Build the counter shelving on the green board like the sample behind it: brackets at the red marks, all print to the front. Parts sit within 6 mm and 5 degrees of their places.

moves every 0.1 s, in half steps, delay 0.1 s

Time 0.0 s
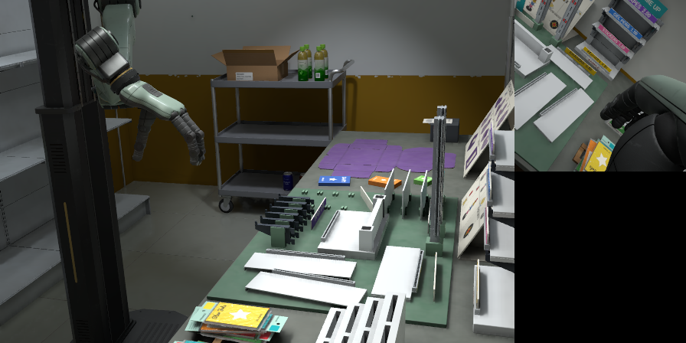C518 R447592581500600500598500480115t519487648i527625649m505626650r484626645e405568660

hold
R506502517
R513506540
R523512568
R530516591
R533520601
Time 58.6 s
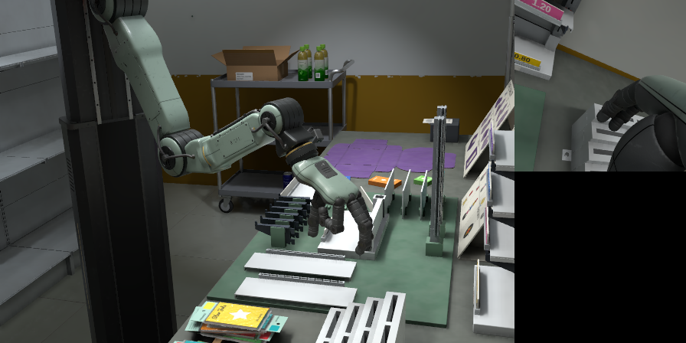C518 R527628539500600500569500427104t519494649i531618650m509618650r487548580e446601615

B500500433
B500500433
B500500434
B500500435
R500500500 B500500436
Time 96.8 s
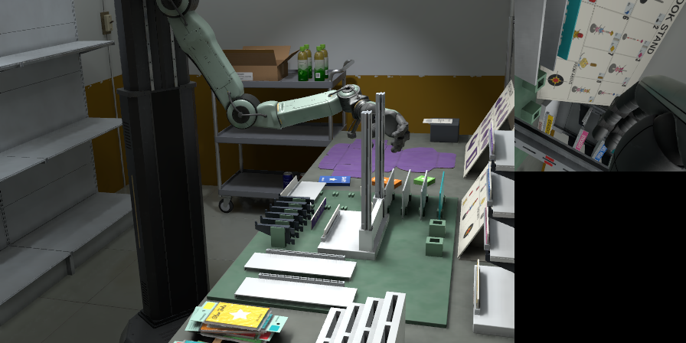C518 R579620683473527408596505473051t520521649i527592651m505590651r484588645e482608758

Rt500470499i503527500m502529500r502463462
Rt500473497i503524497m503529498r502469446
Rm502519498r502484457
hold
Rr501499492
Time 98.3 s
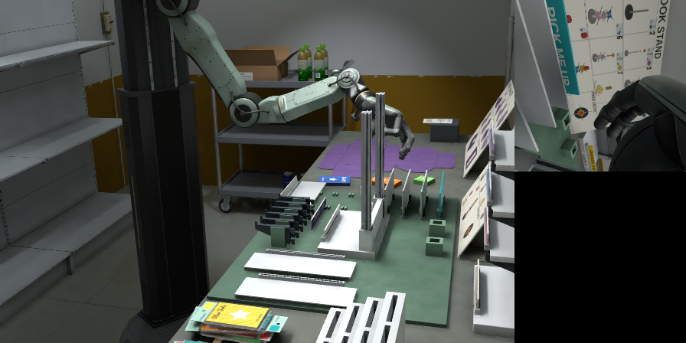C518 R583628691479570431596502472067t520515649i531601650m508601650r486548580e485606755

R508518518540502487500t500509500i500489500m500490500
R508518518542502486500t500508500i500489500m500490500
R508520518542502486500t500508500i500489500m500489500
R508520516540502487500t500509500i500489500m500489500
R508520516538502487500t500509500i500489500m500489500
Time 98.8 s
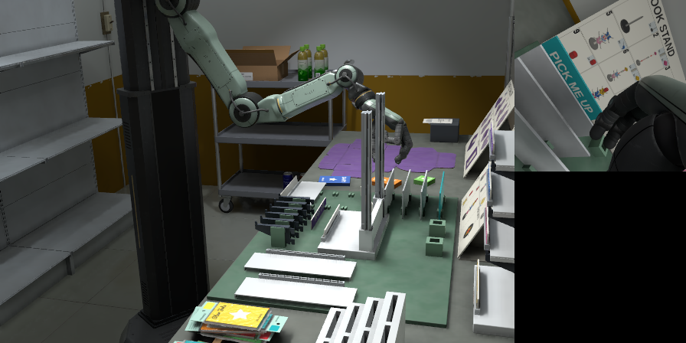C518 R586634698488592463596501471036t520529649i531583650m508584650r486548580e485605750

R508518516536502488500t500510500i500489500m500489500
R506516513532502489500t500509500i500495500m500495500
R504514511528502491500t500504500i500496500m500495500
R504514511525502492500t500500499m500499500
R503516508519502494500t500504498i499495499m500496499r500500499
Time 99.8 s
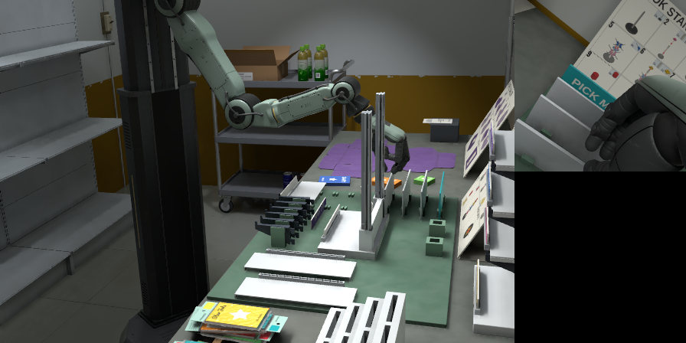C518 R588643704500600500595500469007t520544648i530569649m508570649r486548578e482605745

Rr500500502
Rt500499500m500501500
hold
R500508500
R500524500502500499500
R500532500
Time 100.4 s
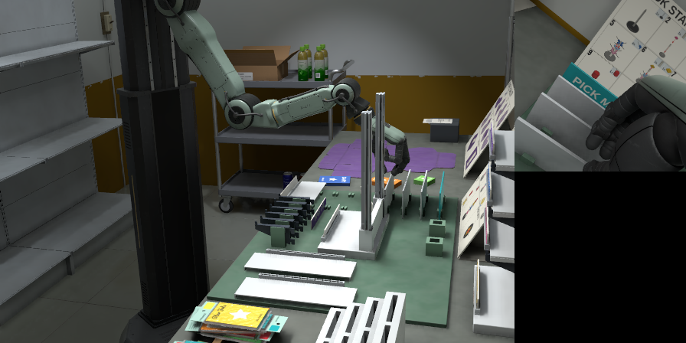C518 R588646704500600500595500469013t520540649i531572650m508572650r486548580e482605745

R500532500
R501526502
R501518502
R500510500t500504500i500497500m500496500
R500506500t500505500i500495500m500494500
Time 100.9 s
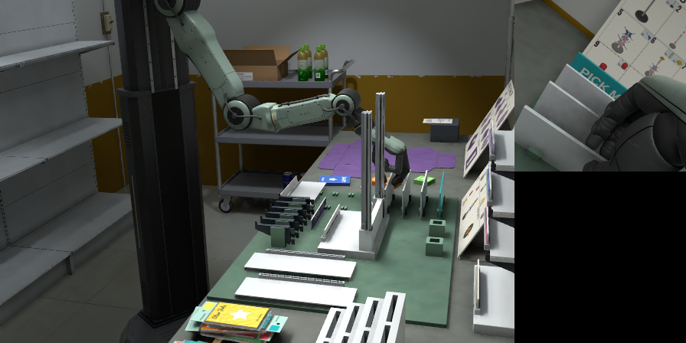C518 R589652704500600500595500469011t520541649i531571650m508572650r486548580e481606745

Rt500505500i500495500
Rt500505500i500495500m500494500
Rt500505500i500495500m500494500
Rt500502499i500499499m500498499
Rt501509496i499497498m500497497r500500498
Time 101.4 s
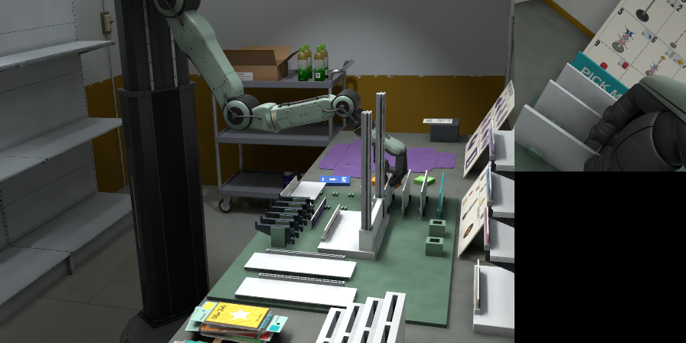C518 R589652704500600500595500469001t520545650i531565650m508565651r486548580e481606745

Rt501515494i499495497m499495496r500500496
Rt501516494i498494497m499493496
Rt501514496r500500496
R500486500t502514495i499494498r500500497
R500462500r500500497
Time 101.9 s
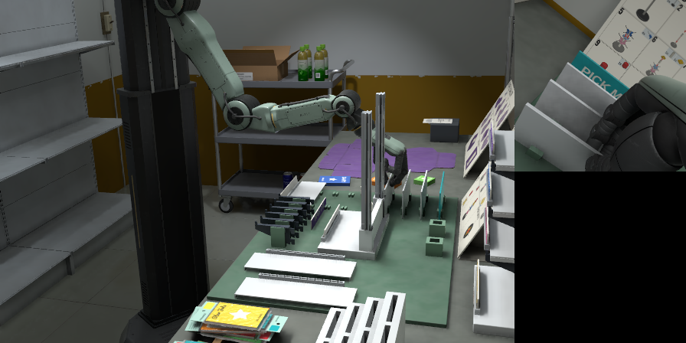C518 R589650704500600500595500469000t520548648i531566649m508566650r486549574e481606745

R501434497r500501497
R504416492
R508406487i498493498r500501497
R516400480
R519398475r500501497
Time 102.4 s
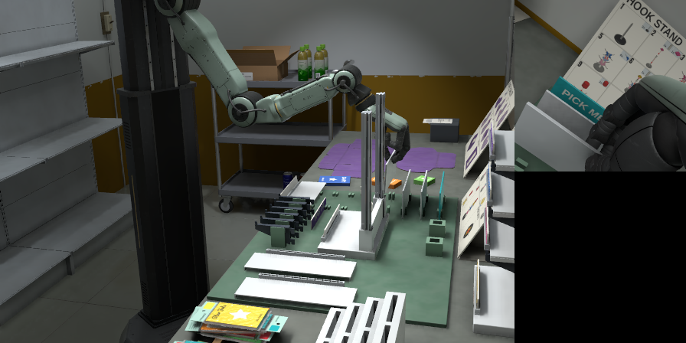C518 R591629702500600500595500469000t520548648i530566650m508565650r486550570e487601742

R520398472
R520398472
R521398474t501513496r500501499
R518398473
R515398470
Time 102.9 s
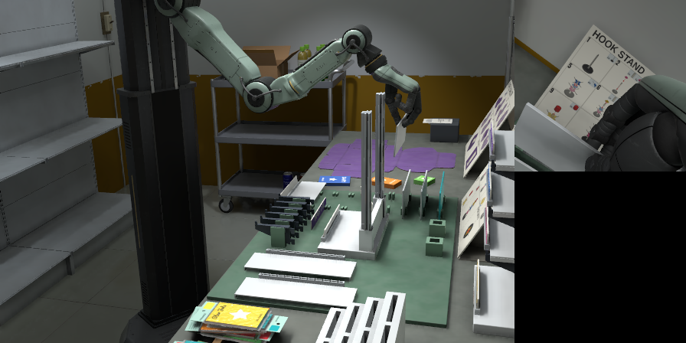C518 R596600694500600500595500469000t520547648i530566650m508565650r486551567e501588733

R509400463
R500404456
R489410447
R476418441
R465428432
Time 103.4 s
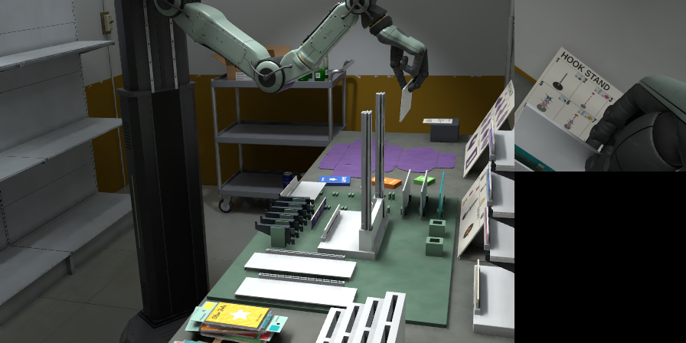C518 R595575681500600500595500469000t520548648i530566650m508565650r486551567e508572721

R456436426
R449446422
R443456422
R441464425
R443468428
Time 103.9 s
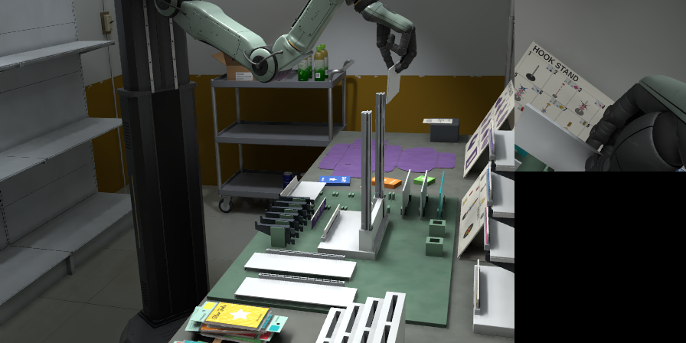C518 R580561660500600500595500469000t520548648i530566650m508565650r486551567e503562706

R449468435
R456474443
R464484455
R472500467
R485510480
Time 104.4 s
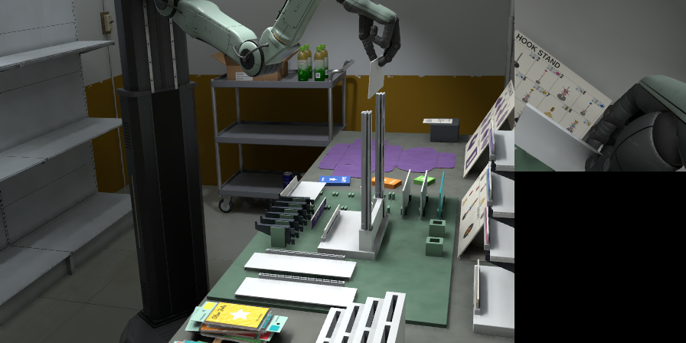C518 R568556646500600501595500469000t520548648i530566650m508565650r486551567e497557697

R492514490
R499512498
R501506502
hold
hold
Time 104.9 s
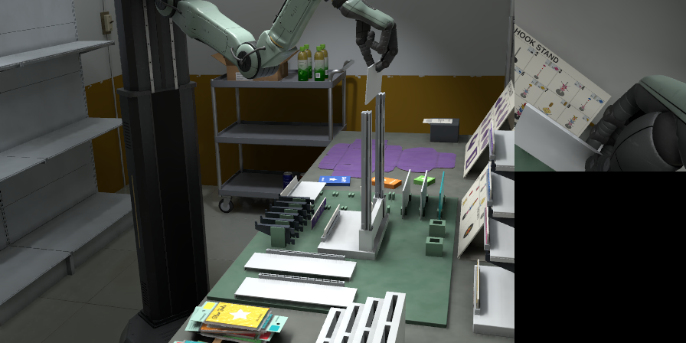C518 R568558644500600500595500469000t520548648i530566650m508565650r486551567e496559696

hold
R499504503501498496500
R499510503501496491500
R499512503501496491500
R498512501502498493500
R498514501501498496500
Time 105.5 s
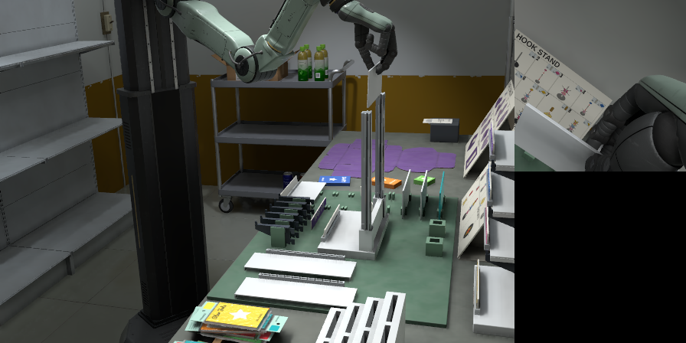C518 R568561645506600501596495472000t520548648i530566650m508565650r486551567e493563697

R500514500
R501514502
R501516502
R500516500
R500512500
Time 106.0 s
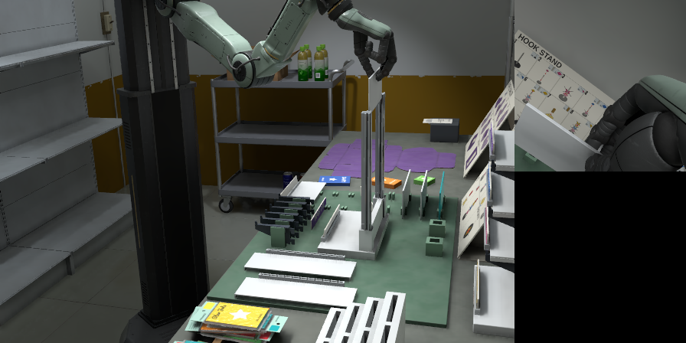C518 R568565645507600501596494472000t520548648i530566650m508565650r486551567e492566698

R500506500
hold
hold
R498518501
R498540501
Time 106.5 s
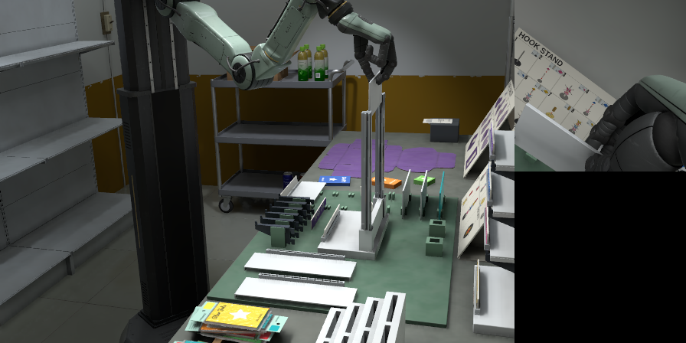C518 R568566645507600501596494472000t520548648i530566650m508565650r486551567e491567698

R499562498
R499576498
R500588500
R500592500
R501592502
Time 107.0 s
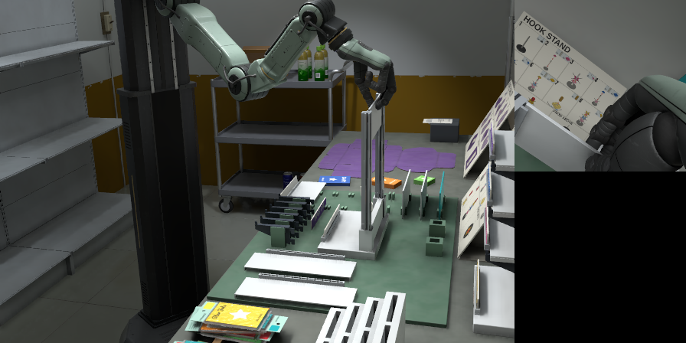C518 R568586645507600501596494472000t520548648i530566650m508565650r486551567e487579704

R498592501
R498592501i499492497m500494497
R500592500
R500588500
R500584500
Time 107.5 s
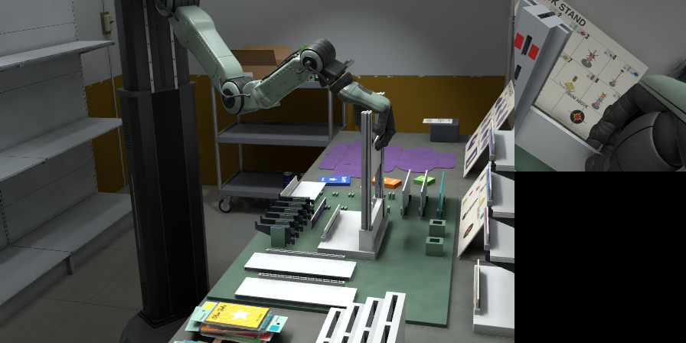C518 R568613645507600502596494472000t520547648i531566650m508565650r486551567e482588710

R498574501
R499562503
R501550502
R500538500500500500500
R500526500
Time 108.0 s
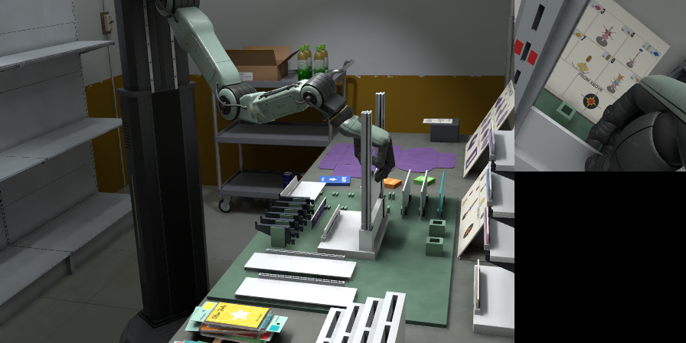C518 R568631645506600502596494472000t520547648i531566650m508565650r486551567e480591713

R500516500
R498508501
R498502501
hold
hold
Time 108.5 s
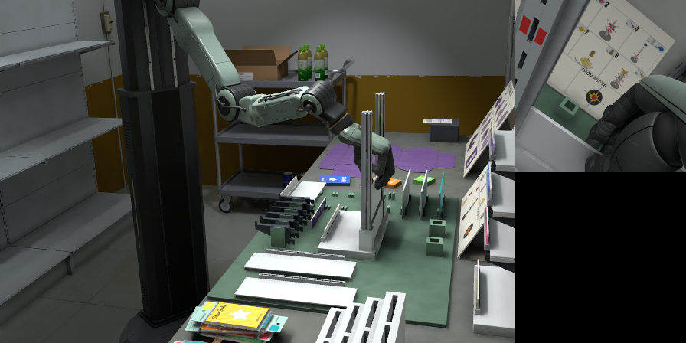C518 R568633645507600501596494472000t520547648i531566650m508565650r486551567e479592713

hold
Rt500507498i499496499m500497499
Rt501500500i500499500m500499500
Rt500499500i500501500m500501500
hold
Rt500499500i500501500m500501500
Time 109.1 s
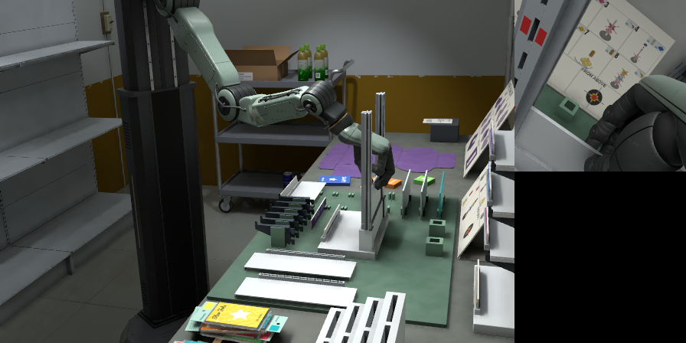C518 R568633645507600501596494472002t520546649i531567650m509567650r486551567e479592713

Ri500501500m500502500
Rt500495500i500505500m500505500r500500501
Rt500495500i500506500m500505500r500498506
Ri500504500r500499506
Rr500499506
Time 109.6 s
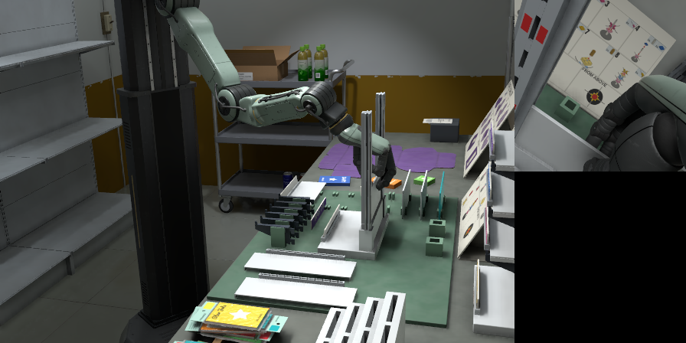C518 R568634645507600502596494472012t520541649i531572650m509572650r486550571e479592713

Rr500499506
Rt499499500r500499505
R500486500r500499504
R500462500
R497436499500502500500
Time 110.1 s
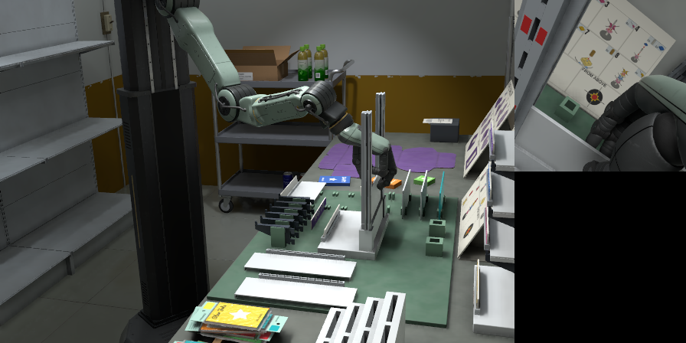C518 R568630645507600501596494472014t519540649i531573650m509572650r487548579e479591713

R491418499500506500500
R477418499502516499500
R455434498504528499500
R436460498504538499500
R425492497504546499500
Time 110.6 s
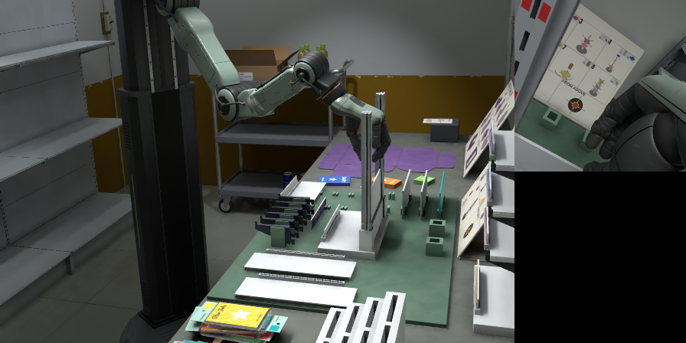C518 R560612644508600501590493457014t519540649i531573650m509572650r487548579e476594714

R418522495506550498500
R414542495506552498500
R415550497504554501500
R415554497504554501500
R412556495504554499500
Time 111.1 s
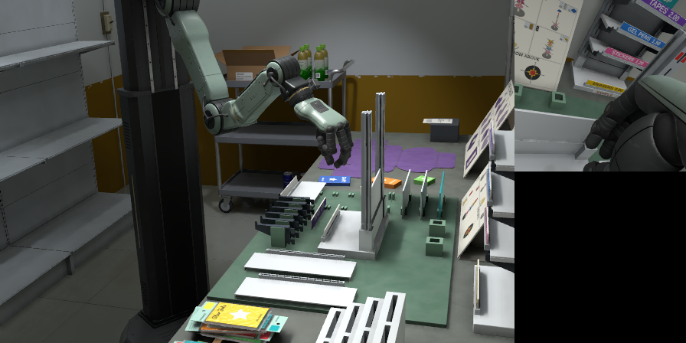C518 R538620644511599501559494419014t519540649i531573650m509572650r487548579e464607727

R412556495504554499500
R415556497504554501500
R415556497504554501500
R415554497504552499500
R419552497502548499500
